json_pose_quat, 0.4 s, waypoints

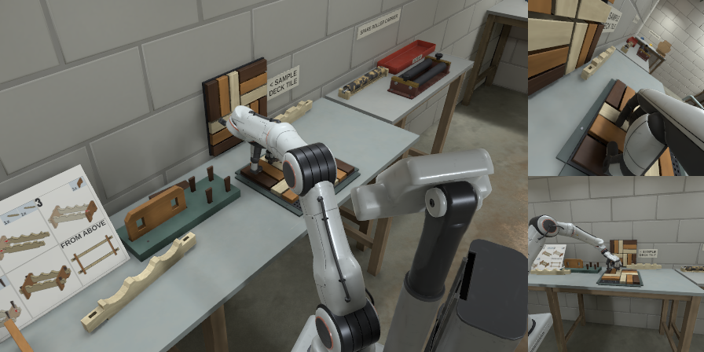R 540 -511 875, 4 -1 -100, -26 -96 0, 22, tips 23 34 156, 24 91 157, 9 64 89, -14 61 80, -31 59 72. Base. Camera -48 575 1787, 38 -69 -61, -88 -48 -1
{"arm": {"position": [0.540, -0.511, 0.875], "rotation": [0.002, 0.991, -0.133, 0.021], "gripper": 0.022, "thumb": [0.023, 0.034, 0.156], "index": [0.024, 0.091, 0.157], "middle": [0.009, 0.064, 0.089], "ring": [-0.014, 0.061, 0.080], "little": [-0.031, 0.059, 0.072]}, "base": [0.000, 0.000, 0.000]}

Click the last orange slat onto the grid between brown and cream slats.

{"arm": {"position": [0.540, -0.511, 0.874], "gripper": 0.021, "little": [-0.030, 0.059, 0.072]}}
